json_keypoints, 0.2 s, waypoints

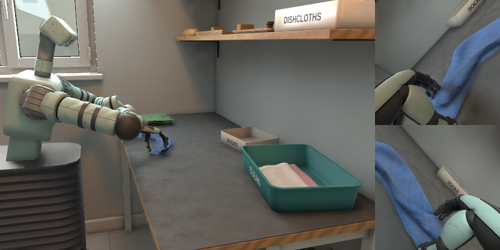R 525 -58 828, 21 0 -98, 98 1 21, 56, tips 13 5 105, 18 73 106, 3 74 105. L 490 200 829, 20 5 -98, -96 -20 -21, 56, tips 12 -5 105, 18 -74 105, 4 -73 105. Base. Camera 272 -1450 1272, 26 94 -24, 96 -27 0
{"right": {"points": [499.7, -58.8, 945.1, 487.8, -58.8, 819.7, 562.2, -57.7, 835.8], "thumb": [12.7, 4.8, 104.6], "index": [17.9, 73.4, 105.7], "middle": [3.4, 73.5, 105.4]}, "left": {"points": [465.5, 194.3, 946.0, 453.3, 192.2, 820.7, 525.9, 207.5, 836.4], "thumb": [12.2, -5.2, 104.9], "index": [18.1, -73.7, 105.5], "middle": [3.5, -73.5, 105.4]}, "base": [0.0, 0.0, 0.000]}

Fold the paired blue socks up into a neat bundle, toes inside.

{"right": {"points": [500.5, -58.4, 975.2, 487.9, -58.8, 850.0, 562.1, -57.7, 865.5], "thumb": [12.8, 4.9, 104.0], "index": [17.9, 73.3, 106.0], "middle": [3.5, 73.3, 105.5]}, "left": {"points": [466.2, 194.2, 976.1, 453.2, 192.2, 850.9, 526.1, 207.5, 866.2], "index": [18.0, -73.9, 105.5], "middle": [3.6, -73.3, 105.3]}, "base": [-0.4, 0.8, 0.001]}
